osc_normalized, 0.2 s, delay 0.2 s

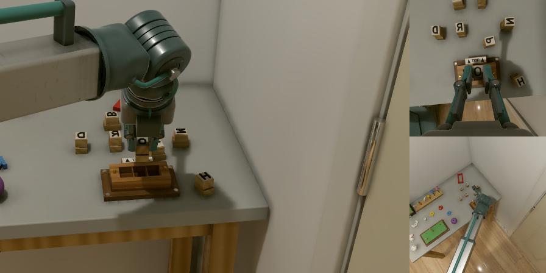R 711 528 81, 3 48 -87, 100 -7 -1, 18. Camera 587 -300 605, 22 82 -52, 97 -21 7

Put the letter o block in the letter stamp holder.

[0.000, 0.000, 0.000, 0.000, 0.000, 0.000, 0.82]
